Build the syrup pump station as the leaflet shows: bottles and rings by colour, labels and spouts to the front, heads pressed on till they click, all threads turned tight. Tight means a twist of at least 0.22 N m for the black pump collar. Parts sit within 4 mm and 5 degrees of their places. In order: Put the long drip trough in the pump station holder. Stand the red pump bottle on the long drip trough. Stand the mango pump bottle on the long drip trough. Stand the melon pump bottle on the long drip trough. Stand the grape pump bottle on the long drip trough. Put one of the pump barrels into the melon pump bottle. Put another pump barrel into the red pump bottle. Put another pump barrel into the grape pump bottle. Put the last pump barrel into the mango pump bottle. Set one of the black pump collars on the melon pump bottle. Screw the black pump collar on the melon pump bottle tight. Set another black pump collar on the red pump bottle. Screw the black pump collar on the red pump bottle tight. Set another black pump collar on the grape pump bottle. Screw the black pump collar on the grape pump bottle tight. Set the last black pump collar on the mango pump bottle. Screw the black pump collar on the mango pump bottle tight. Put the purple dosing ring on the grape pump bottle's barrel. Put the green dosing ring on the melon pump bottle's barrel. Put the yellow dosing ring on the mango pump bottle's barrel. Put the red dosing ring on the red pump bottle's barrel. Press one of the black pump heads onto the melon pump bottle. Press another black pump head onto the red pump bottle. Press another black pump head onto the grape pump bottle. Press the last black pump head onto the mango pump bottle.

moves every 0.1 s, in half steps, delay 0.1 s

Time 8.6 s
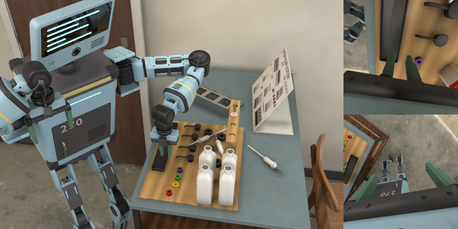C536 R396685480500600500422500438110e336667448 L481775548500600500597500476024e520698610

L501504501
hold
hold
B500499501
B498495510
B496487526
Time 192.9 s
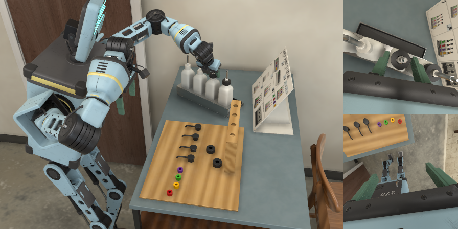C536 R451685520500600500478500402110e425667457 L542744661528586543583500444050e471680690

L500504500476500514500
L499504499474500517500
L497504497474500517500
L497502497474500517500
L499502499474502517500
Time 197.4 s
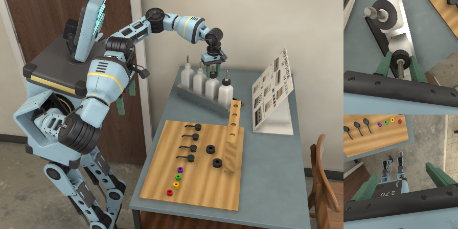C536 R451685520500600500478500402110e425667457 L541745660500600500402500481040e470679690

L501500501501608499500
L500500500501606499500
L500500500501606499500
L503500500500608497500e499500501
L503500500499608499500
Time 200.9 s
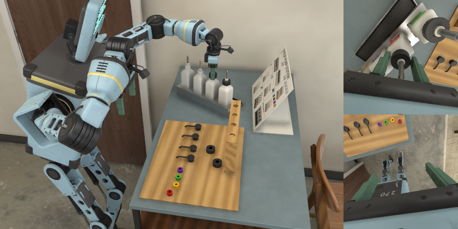C536 R451685520500600500478500402110e425667457 L541746660500600500488500401048e471688692

L501498499500394500500
L500502500500390500500
L500500500500392500500
L499500501500392500500e503492497
L500500500500390500500
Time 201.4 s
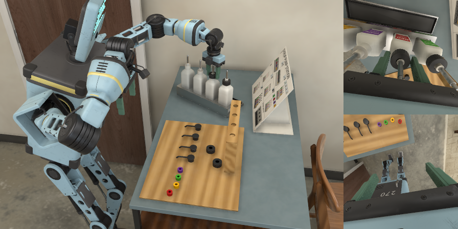C536 R451685520500600500478500402110e425667457 L541746660500600500577500436048e471687692

L500500500499390501500
L500500500497392500500
L500500500500392500500e499492499
L500500500500390500500
L501498499500390500500
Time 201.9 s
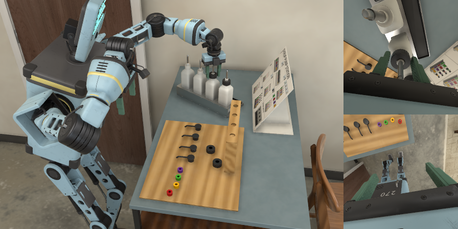C536 R451684520500600500478500402110e425667457 L541746660500600500594500534048e471685692

L500502500500390500500
L500500500500392500500e499490499
L500500500500392500500
L500498500500392500500
L500500500500392500500
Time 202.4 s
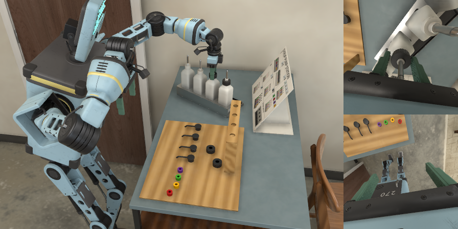C536 R451685520500600500478500402110e425667457 L541746660500600500518500598048e471684691

L500500500500390500500e499492499
L499500499500390500500
L499500499500392500500
L500500500500392500500e500490497
L500500500500390500500
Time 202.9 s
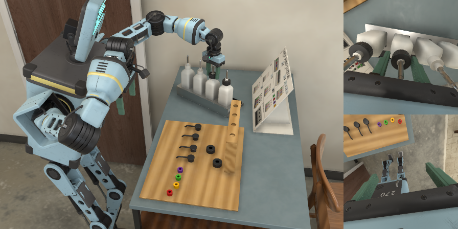C536 R451685520500600500478500402110e425667457 L541746660500600500424500565048e471682691

L500500500499390501500
L500500500499392501500
L500500500500392500500
L500500500500398500500e498486496
L500500500500438500500
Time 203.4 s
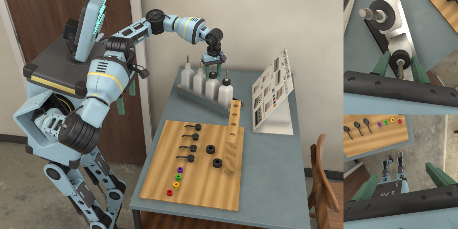C536 R451685520500600500478500402110e425667457 L541746660500600500405500468048e471681690

L500498500500478500500
L500502500
L500500500500500500483
hold
L500500500
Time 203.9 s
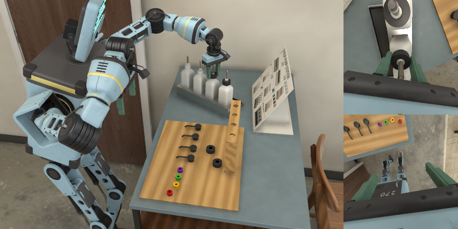C536 R451685520500600500478500402110e425667457 L541746660500600500413500450040e471679690

hold
L500500500500508500500
L500500500500548500500
L500500500500588500500
L500500500500604500500
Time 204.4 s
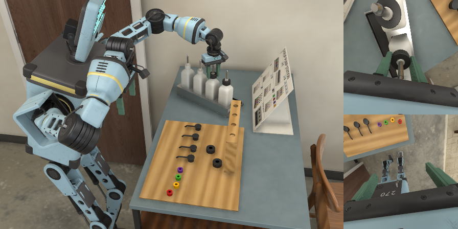C536 R451685520500600500478500402110e425667457 L541746660500600500403500474040e471680690

L500500500500608500500
L500500500501610499500
L501500501500608497500e500502503
L501500501499608499500
L503500500500610500500
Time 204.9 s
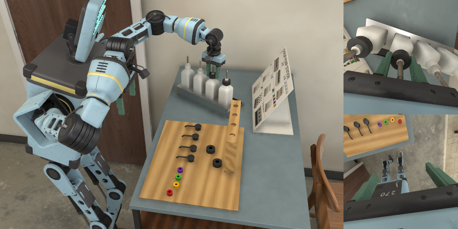C536 R451685520500600500478500402110e425667457 L541746660499600500428500569040e471682691

L501500499500610497500
L501500499500608497500
L501500499499608499500e499502501
L501500499499610499500
L501500499499610499500
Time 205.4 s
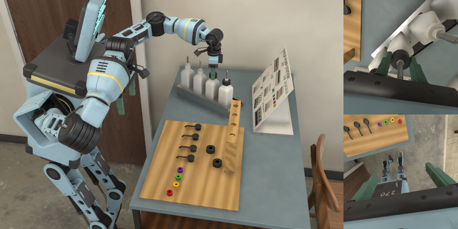C536 R451684520500600500478500402110e425667457 L541746660500600500523500597040e471684691

L500502500500610500500
L500500500500610500500
L500500500500608500500e499500501
L500500500500608500500
L500500500500608500500
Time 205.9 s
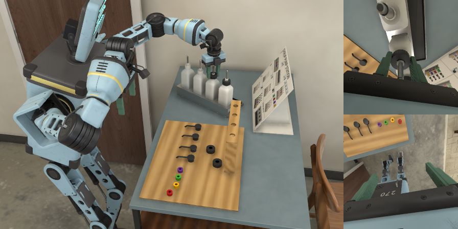C536 R451685520500600500478500402110e425667457 L541746660500600500596500529040e471685692

L500500500500610500500
L500500500500610500500
L501500501499608499500e499500501
L501500501499608499500
L500500500501610499500
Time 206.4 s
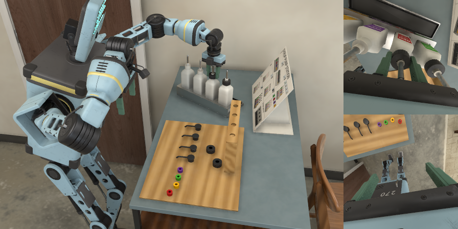C536 R451684520500600500478500402110e425667457 L541746660500600500573500432040e471687692

L501502499501610499500
L503500500500608500500
L501500501499600499500e499498501
L500500500499564499500
hold
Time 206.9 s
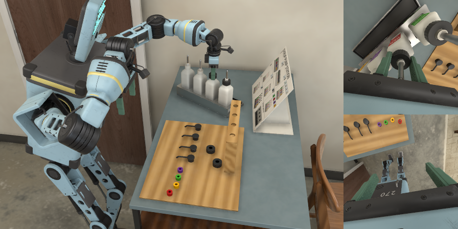C536 R451684520500600500478500402110e425667457 L541746660500600500485500401040e471688692

hold
hold
L501500499500500500510
L500500500500500500508
L500500500
hold
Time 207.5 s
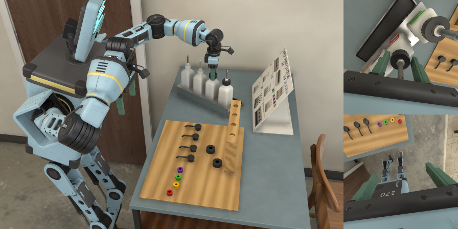C536 R451685520500600500478500402110e425667457 L541746660500600500481500402048e471687692

L500500500499476499500
L500500500500432500500
L500500500500400500500
L500500500500392500500
L499500501500392500500e500492500
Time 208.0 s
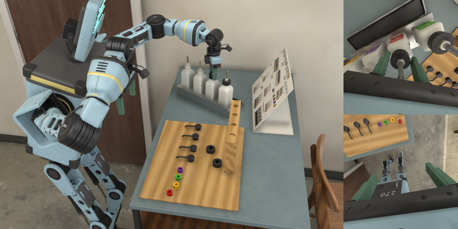C536 R451685520500600500478500402110e425667457 L541746660500600500525500403048e471687692

L500500500500392500500
L500500500500390500500
L500498500500390500500
L500500500500392500500e500492497
L499500499499392499500
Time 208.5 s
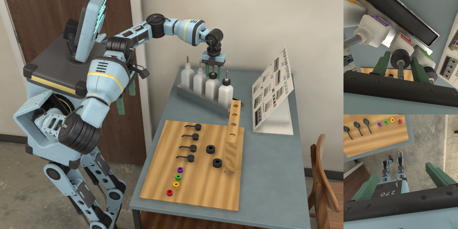C536 R451684520500600500478500402110e425667457 L541746660500600501596500474048e471686692

L500500500499390499500
L500502500499392501500
L500500500500392500500e504492496
L500500500500390500500
L500500500500390500500
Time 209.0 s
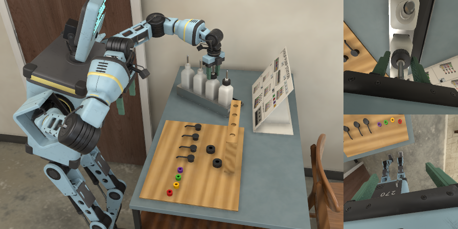C536 R451685520500600500478500402110e425667457 L541746660500600500572500569048e471685692

L500500500500392500500
L500498500500392500500e500490497
L500500500500392500500
L501500499500390500500
L499502499499392501500
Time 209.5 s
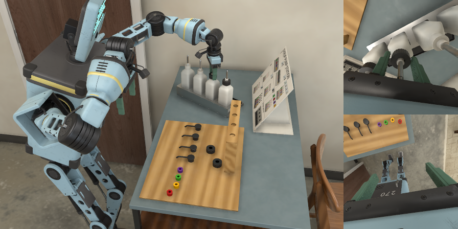C536 R451684520500600500478500402110e425667457 L541746660500600500476500597048e471683691

L500500500500392500500e500490497
L500498500500390500500
L501498499500390500500
L500502500500392500500
L500500500500392500500e500490497
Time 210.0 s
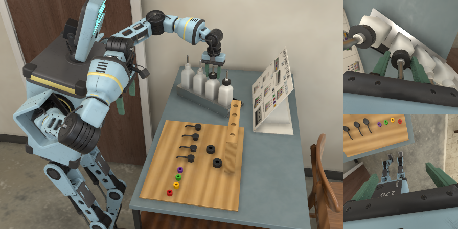C536 R451685520500600500478500402110e425667457 L541746660500600500404500528048e471682691

L500500500500390500500
L500500500500416500500
L500498500500460500500
hold
hold
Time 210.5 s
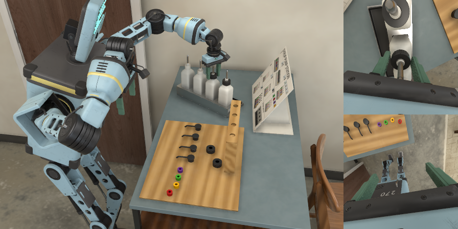C536 R451684520500600500478500402110e425667457 L541746660500600500413500451048e471680690

L500500500500502500483
hold
hold
hold
L500500500500524500500
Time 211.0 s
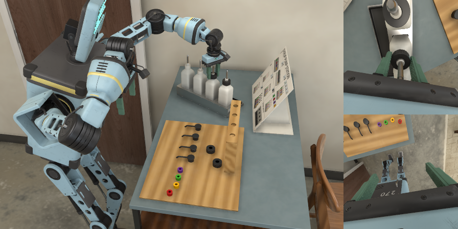C536 R451685520500600500478500402110e425667457 L541746660500600500413500451040e471680690

L500500500500568500500
L500500500500598500500e499502501
L500500500500608500500
L500502500500610500500
L500502500500610500500
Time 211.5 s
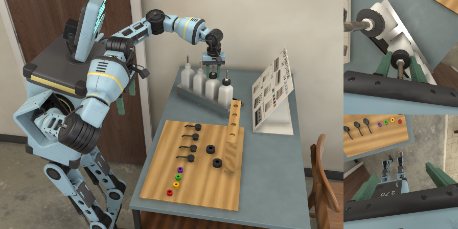C536 R451684520500600500478500402110e425667457 L541746660500600500401500514040e471681690

L500500500500610500500
L501502501500608500500e499502501
L501502501499608499500
L500502500499610499500
L501502499501610499500
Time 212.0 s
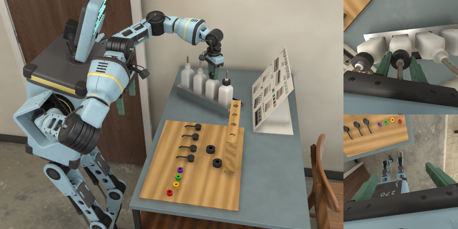C536 R451685520500600500478500402110e425667457 L541746660499600500462500593040e471683691

L501500499501610499500
L503502500499608499500e499502501
L501502501499608499500
L500502500500610500500
L500502500500610500500
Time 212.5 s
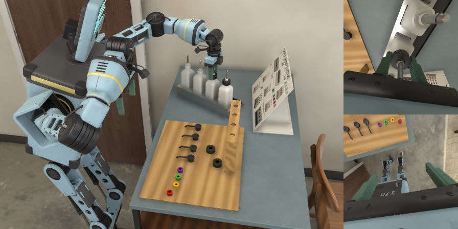C536 R451684520500600500478500402110e425667457 L541746660500600500561500579040e471685691

L501502499500608500500
L500502500500608500500e500500500
L500502500499610499500
L501502499499610499500
L501502499500610500500
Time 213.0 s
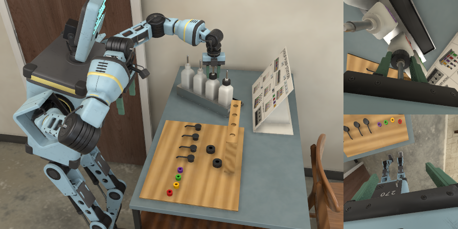C536 R451684520500600500478500402110e425667457 L541747660499600500599501487040e471686692

L501502499500608500500
L501502499499608499500e497500503
L500502500499610499500
L501500499499610499500
L501500499499608499500
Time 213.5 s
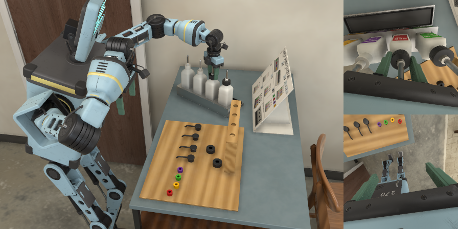C536 R451685520500600500478500402110e425667457 L541747660500600501539501408040e471687692

L501500499499584499500
L501500499499540499500
hold
hold
L500500500499500499510
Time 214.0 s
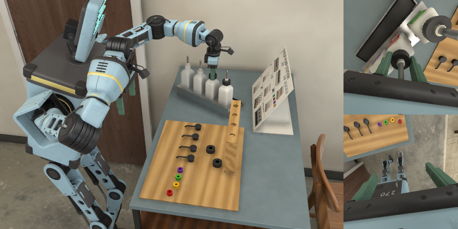C536 R451684520500600500478500402110e425667457 L541747660500600501481500402040e471689692

L500500500499500499508
hold
hold
L500500500500492500500
L500500500500454500500e499490499
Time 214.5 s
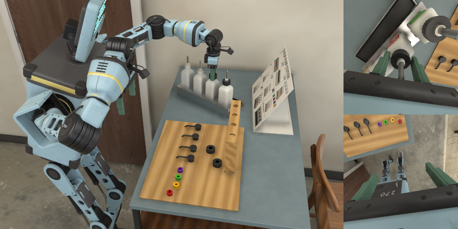C536 R451685520500600500478500402110e425667457 L541747660500600500481500402048e471689693

L500500500500412500500
L500500500499394501500
L500502500499392501500
L500500500500392500500
L500500500500392500500e499492499
